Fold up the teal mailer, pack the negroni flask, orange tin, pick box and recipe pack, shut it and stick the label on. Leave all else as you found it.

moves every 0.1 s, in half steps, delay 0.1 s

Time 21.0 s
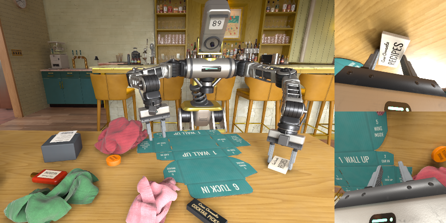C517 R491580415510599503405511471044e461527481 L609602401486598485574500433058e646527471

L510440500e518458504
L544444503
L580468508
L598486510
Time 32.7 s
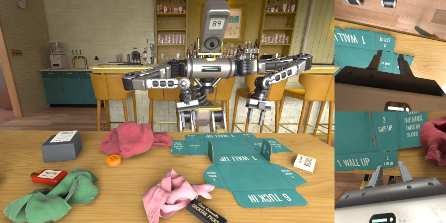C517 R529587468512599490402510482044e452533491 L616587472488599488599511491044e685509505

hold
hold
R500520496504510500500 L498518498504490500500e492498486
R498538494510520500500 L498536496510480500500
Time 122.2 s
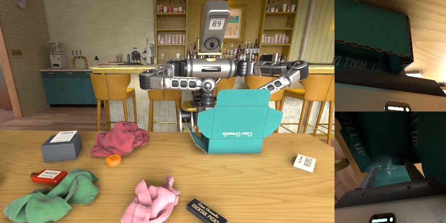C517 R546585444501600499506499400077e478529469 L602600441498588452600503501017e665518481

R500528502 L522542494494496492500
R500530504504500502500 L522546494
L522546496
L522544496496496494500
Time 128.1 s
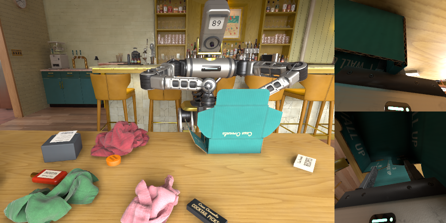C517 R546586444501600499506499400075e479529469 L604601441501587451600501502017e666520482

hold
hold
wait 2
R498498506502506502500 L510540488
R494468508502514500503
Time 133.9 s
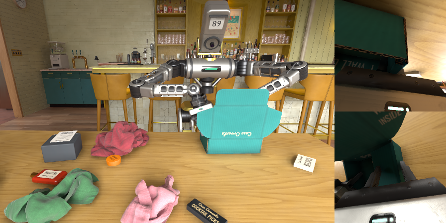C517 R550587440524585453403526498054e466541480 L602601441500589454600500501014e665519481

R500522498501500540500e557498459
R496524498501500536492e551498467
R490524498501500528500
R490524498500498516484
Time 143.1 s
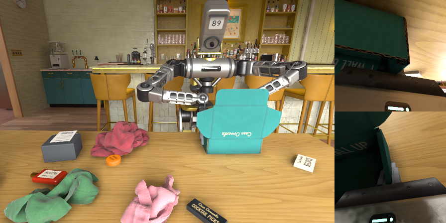C517 R544600440501586450400500498010e473545477 L602601441501588453600500502014e664519480

hold
hold
hold
hold
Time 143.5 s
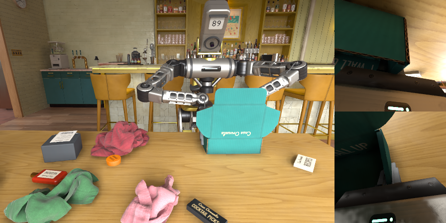C517 R544600440501586449400500498009e473545477 L602601441501589453600500502014e664519480

hold
hold
R500504496502500500500 L500504496502500500500
hold
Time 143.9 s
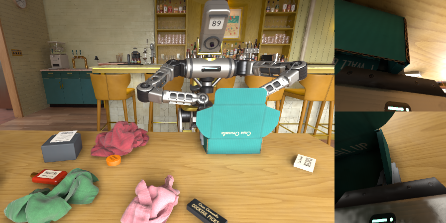C517 R544600440501586450400500498009e473545477 L602601441501589454600500502014e664519480

hold
R500504500500500500500
hold
hold
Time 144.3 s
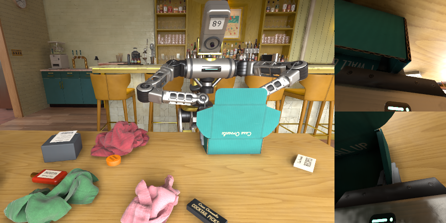C517 R544600439501587450400500498009e473545477 L602601441501589455600500502014e664518480

R500500500 L500500500500500500500
hold
hold
hold
R500502500500500500515 L500502500500500500510
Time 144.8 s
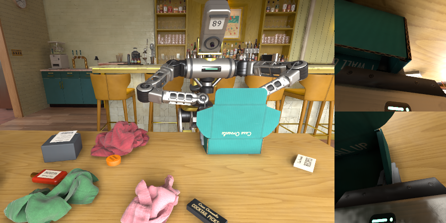C517 R544600439501587450400500498009e473545477 L602601441501589455600500502014e664518480

hold
hold
hold
R500502498
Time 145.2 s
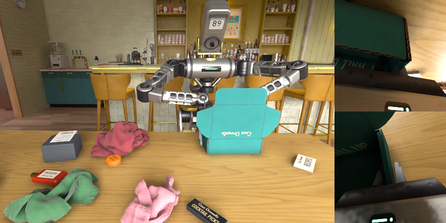C517 R544600439501587450400500498024e473545477 L602601441501589455600500502024e664518480

R500492500 L498500500494500498500
R502478504 L498498500492500498500
R502448504 L498480502
R500418502 L500454502
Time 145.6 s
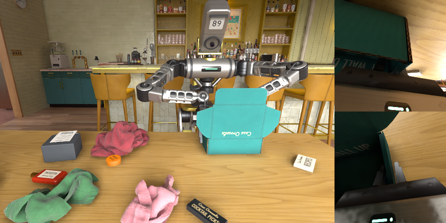C517 R545597440501587450400500498024e473544477 L602600441501588452600499502024e664519480

R482408496502502498500 L500432500
R460418489504506498510e466450507 L498422500500500500509e510452514
R428448479506510500500 L508422502502502500500e516448520
R395480472510512500511 L522428506502506498529
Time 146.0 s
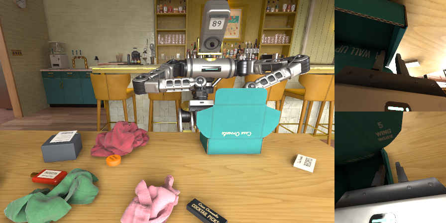C517 R539578438501587451400501501034e469536476 L602585441501588452600500501033e666511482

R379498467512514498500 L544450511506516498500
R375502467512516498507 L568476517510526496517
R377502467512516498500 L584494502512534496500
R375502467512516498507 L584504480514538494500
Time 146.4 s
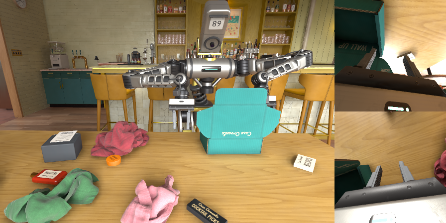C517 R513577431497591460401502512048e454531489 L613576444496590457599498487075e676505493

R375502465512516498500 L573508452514538494500
R375502467512516498507 L561510433514538494500e498498498
R377502467512516498500e483486526 L552512421512536494500
R375502467510516500507e490486514 L548512417510534494500
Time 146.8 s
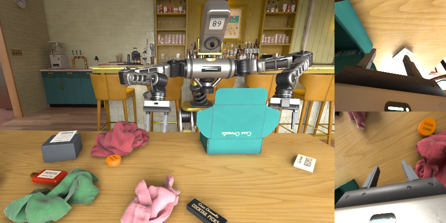C517 R482578423495595470403502525062e445527500 L630578430489595470590497457075e681506499

R377500467510516500500e496488504 L546512421512534496500
R379500469512516498504 L546510423512532496500
R393500472510514498500 L539508433508528496500
R416502478508510500500 L531508447506522496500
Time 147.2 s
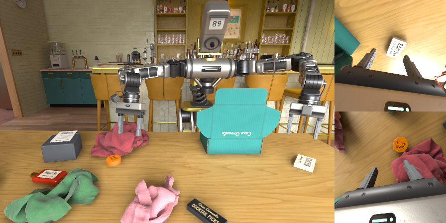C517 R457578416493597478407502536073e446525499 L639580414485597481578500437075e674510489

R450500485504506502500 L521504470504514496500
R480500494 L510502488
R496500500500502500500 L502500498
R500500500
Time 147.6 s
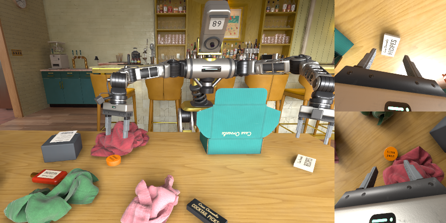C517 R450578415492598481408501539073e447525497 L641581410486598484574500432075e671511486

hold
hold
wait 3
R502498502 L502500502
hold
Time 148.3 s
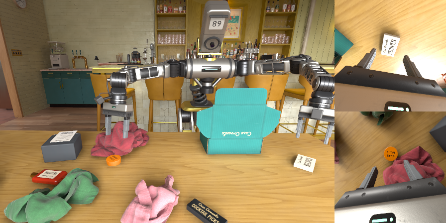C517 R450578415493598481408501539073e447525497 L642580410486598484574499433075e671511486

R500498500
hold
hold
R494526490 L490520490
R490552480 L480544478
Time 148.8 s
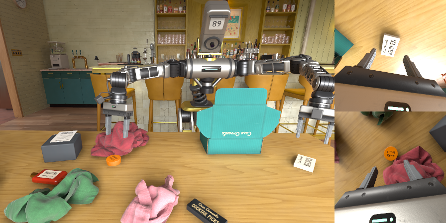C517 R450578414493598481408501539073e447526496 L642581410486598484574499433075e670512485

R485572474 L473560471
R485574472 L473564473
R488572480 L482564482e468532477
R494566490 L492560490e478526488
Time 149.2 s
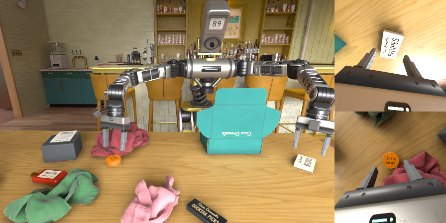C517 R448591410493598481408501539073e451530492 L637592405486598484574500433075e664518480

R498552498 L498548496
R500538500 L500536500
R500522500 L500520500
hold
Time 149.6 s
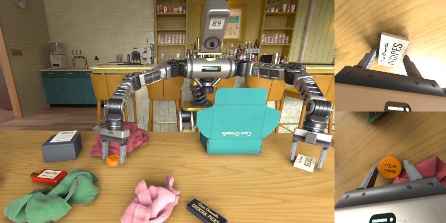C517 R447603408493598481408501539073e454535490 L636603404486598484574500433075e660524478

hold
hold
R500504500500500500496 L500504500500500500496
hold
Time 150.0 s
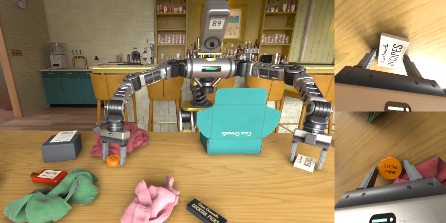C517 R447603408492598481408500539069e454535490 L636603404485598484574500432075e660524478

R500504500500498500496
L502504500500500500496
R502502498500500500496
L502504500500498500496
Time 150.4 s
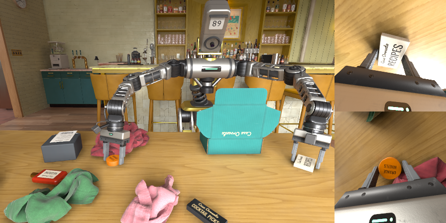C517 R447603409492598481408500539061e454535490 L635603404485598484574500432067e660524478

R500502498500500498496
L500504500500500498496
R500504500500500500496
L500504500500500500496
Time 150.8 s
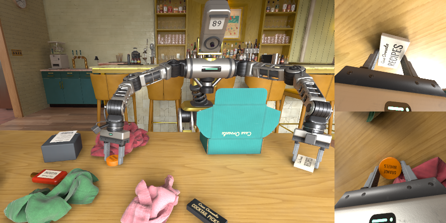C517 R447603408492598481408500539056e454535489 L636603404485598484574500433060e660524478

R502502500500500500496
hold
hold
L502504500500500500496
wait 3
R504472492 L502476500
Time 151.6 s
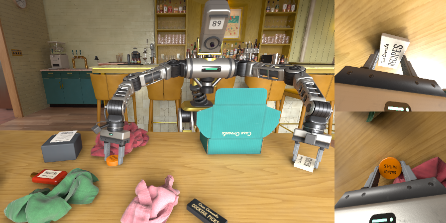C517 R447603408492598481408500539056e454535489 L635603404485598484574500433058e660524478

R508442484 L502446500
R510414484 L500420500
R512406492 L500412506500498498500e516446514
R520404502500498500500e488460506 L500412524500494500500
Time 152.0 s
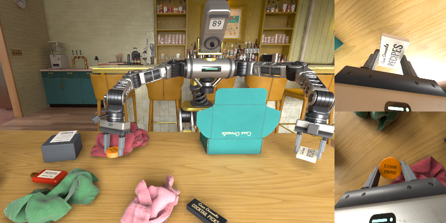C517 R449587406492598481408500539056e454530488 L636588404486598483574499433058e664516480

R534414515500494500500e482464514 L505424548500488500500
R557444533500490500500e477478526 L508450578500482500500
R575476546500488500500 L504474600502476500500
R583496554500486500500 L494488608502472500500
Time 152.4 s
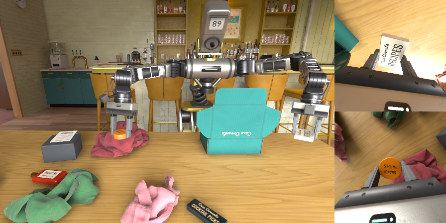C517 R460574412493598480406500533056e449525493 L637576420488598481582499443058e676506492

R585502556500484498500 L478496606500470500500
R583504556502484498500 L452500591500468502500
R583504556502484500500 L426502574502468502500e494480498
R585506556500484500500 L405504550502470500500e465474463
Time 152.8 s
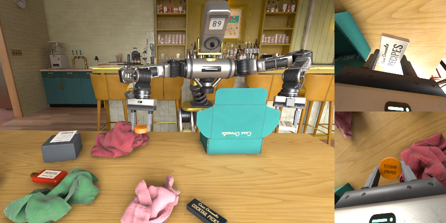C517 R479574424495598479402500522056e446525498 L627576439492597479593499464058e681503500

R585504556500484498500 L395504530500472500500e443478439
R585504556502484498500 L390504520500472500500e431480431
R585504556502484498500 L390504518500472502500e421484432
R585504556502484500500 L392504520500474502500e419490438
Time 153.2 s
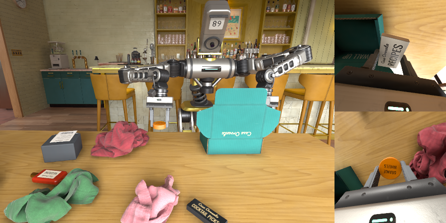C517 R495575435498598479401500511056e446525499 L607577444497597478598499481058e671499489

R583502554500486500500 L398504518500476502500e413494444
R573502548500488500500 L414504514500478502500e421498456
R557504539502490498500 L436502511500484502500e439498471
R534502521502492498500 L466500507500492502500
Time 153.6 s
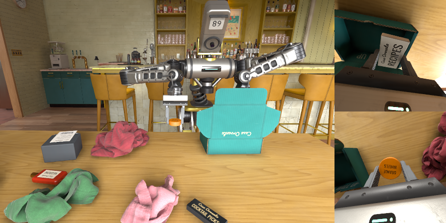C517 R513576447500598479400500500056e450527493 L585578448501597478600499500058e650497476

R512500508 L488498502
R500498500500500500500
R498500500
hold
R500500500
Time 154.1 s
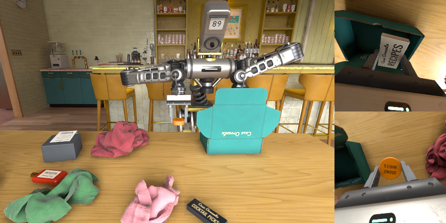C517 R514576448501598479400501499056e450528493 L584577448500597478600500501058e649497476

L502502496500498500500
L503514474500496500500
L505528454500494500500
L503550466
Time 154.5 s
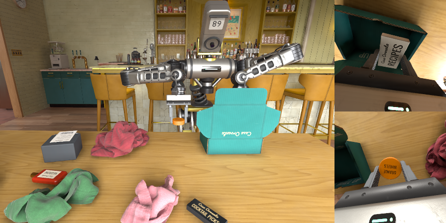C517 R514576448501598479400501499056e450528493 L584579445501598478600500503058e649498475

L502566488500498500500
L500576500e484538486
L500574500
L498562500
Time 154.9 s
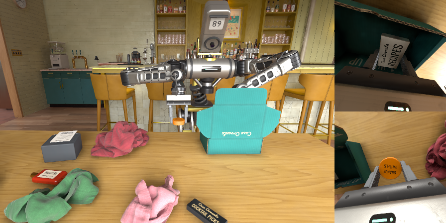C517 R514576448501598479400501499056e450528493 L585594442501598478600500504058e646506472

L500548500
L500526500
L500508500
hold
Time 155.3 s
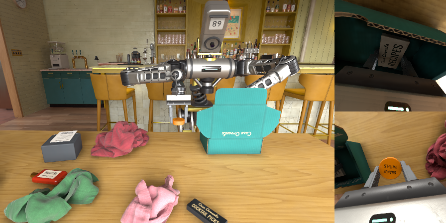C517 R514576448501598479400501499056e450528493 L585602441501598478600500504058e644513471

hold
L500500500
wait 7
L500500500500500500512
hold
hold
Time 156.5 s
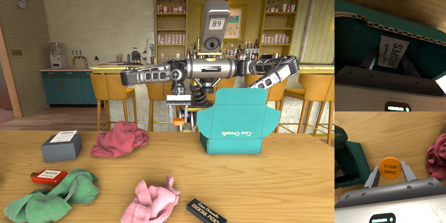C517 R514576448501598479400501499056e450528493 L585602441501598478600500504070e644513471

hold
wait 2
R526500499 L500470500
R556502499 L500436500
R582502500500498500500 L502412500
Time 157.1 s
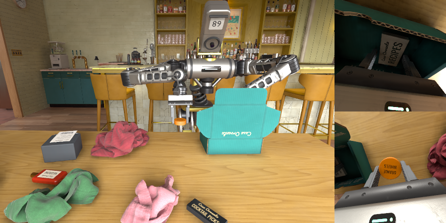C517 R520576448501598480400501499056e454529488 L584596441501598478600500504070e646509472

R596502500 L506406502e518444518
R606502500498498500500 L526416515504500500500
R608502500 L553434533508500500500
R608502500500498500500e597502442 L579458550510500500500
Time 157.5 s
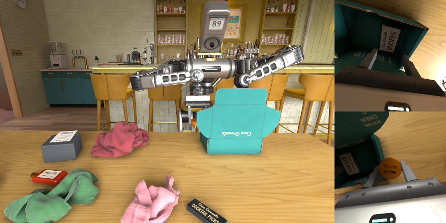C517 R539577448501598479400500498056e466531477 L588579444501598480600500504070e650500475

R608502500 L597480562512500500500
R608502500 L605490568514498500500
R606502500 L605490568514498500500e592504584
R604502500498498498500 L605490568514500500500e584508594
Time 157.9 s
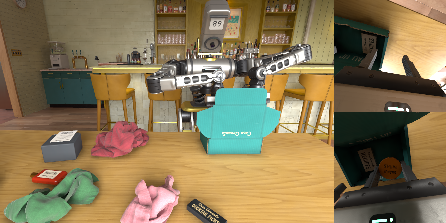C517 R565577447501598480400500497056e493532465 L612574459501599489600500505070e675498493

R600502500 L601492564514500500500
R582502500500498500500 L587494554512500500500
R560500501500498500500 L567494543510500500500
R532500499 L536498523
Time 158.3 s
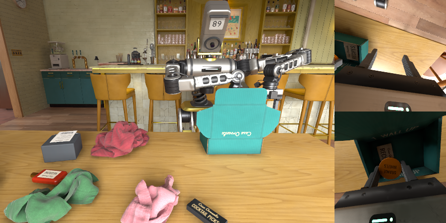C517 R583578448501598479400500496056e511532463 L630572471500600498600501504070e689504513

hold
L500500500
R500500500 L500500500
hold
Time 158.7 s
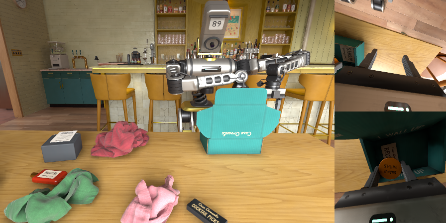C517 R584578447501598479400501496056e512532463 L632572472500600499600500505070e689504515

hold
R502516486
R503532474500498500500
R504548480
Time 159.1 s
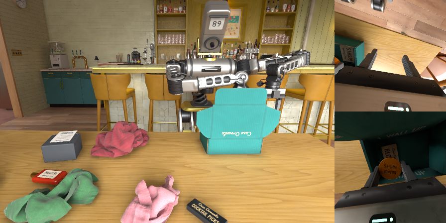C517 R585580445501598479400500496056e512533463 L632572472500600498600500505070e689504515

R502556492
R500560500
R500560500e500522506
R500550500
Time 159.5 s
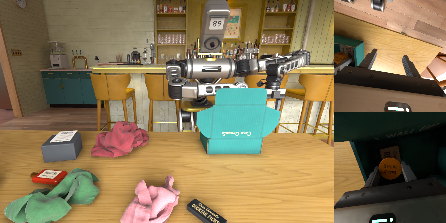C517 R585592444501598479400500495056e513538464 L632572472500600499600500505070e689504514

R500536500
R500518500
hold
hold
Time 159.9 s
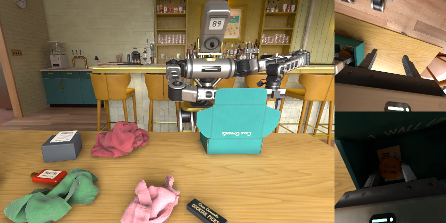C517 R585598444502598479400501495056e513542465 L632572472500600499600500505070e689504514

hold
hold
hold
R498498500
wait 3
R500500500500500500512
hold
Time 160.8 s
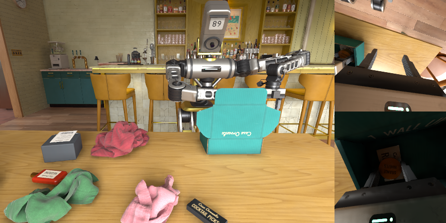C517 R585598444502598479400501495056e513541465 L632572472500600499600500505070e689504514

hold
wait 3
R500468500
R500436500
R500412500
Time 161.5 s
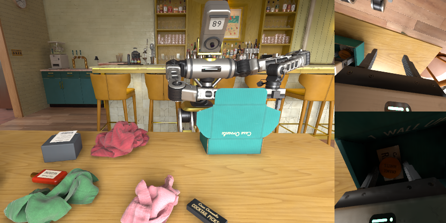C517 R585594444502598479400501495068e512539464 L632572472500600499600500505070e689504514

R500406500
R500412502
R500428502e506456492
R500458500e504474496
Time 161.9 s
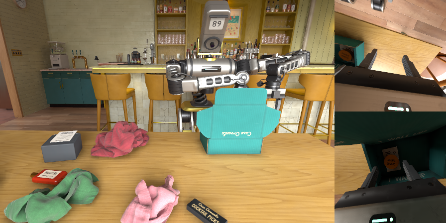C517 R585575444502598479400501495068e513529462 L632572472500600499600500505070e689504514

Re502494500
hold
hold
hold
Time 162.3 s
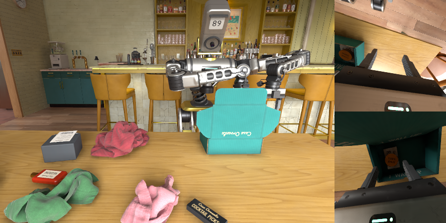C517 R585571444502598479400501495068e513529462 L632572472500600498600500505070e689504514

hold
B499500497
B496500490
B491500478
B486500466
